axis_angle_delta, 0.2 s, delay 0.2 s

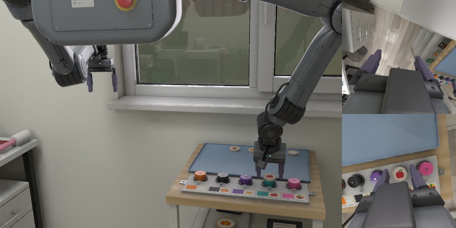R 265 -411 49, 42 -8 -90, -18 -98 0, 58. L 599 229 264, 0 0 -100, 0 -100 0, 94. Base. Camera -943 -260 586, 95 13 -27, 12 -99 -4

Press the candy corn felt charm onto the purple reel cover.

right position: 0.1 0.0 1.2
left position: 0.0 0.0 0.0
base: 0.0 0.0 0.0
